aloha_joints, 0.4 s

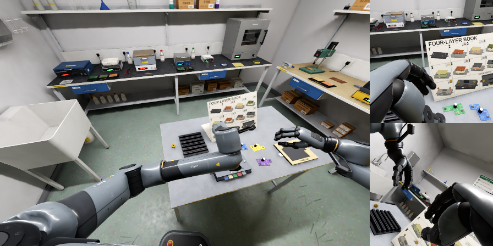R joints -5 83 -25 80 -1 63 63, 502 -419 290, 36 53 -76, 43 63 65, 15, tips 17 31 124, 25 62 124, 6 62 124, -13 40 67. L joints 42 4 -63 96 -5 -86 115, 533 -187 281, 24 -50 -83, -90 -43 0, 46, tips 17 -15 123, 26 -78 125, 6 -78 125, -13 -40 67. Torso joints 843. Base. Head 3 45. Camera 133 4 751, 71 3 -70, 5 -100 0
[0.741, 0.072, -1.108, 1.670, -0.080, -1.504, 2.012, 0.48, 0.017, -0.015, 0.123, 0.026, -0.078, 0.125, 0.006, -0.078, 0.125, -0.013, -0.040, 0.067, -0.087, 1.455, -0.428, 1.389, -0.017, 1.097, 1.097, 0.16, 0.017, 0.031, 0.124, 0.025, 0.062, 0.124, 0.006, 0.062, 0.124, -0.013, 0.040, 0.067, 0.843, 0.000, 0.000, 0.000, 0.047, 0.779]

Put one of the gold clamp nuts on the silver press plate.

[0.741, 0.073, -1.107, 1.670, -0.078, -1.502, 2.012, 0.48, 0.017, -0.015, 0.123, 0.026, -0.078, 0.125, 0.006, -0.078, 0.125, -0.013, -0.041, 0.066, -0.088, 1.457, -0.428, 1.387, -0.017, 1.099, 1.098, 0.16, 0.017, 0.031, 0.124, 0.025, 0.062, 0.124, 0.006, 0.062, 0.124, -0.013, 0.040, 0.067, 0.843, 0.000, 0.000, 0.035, 0.045, 0.779]
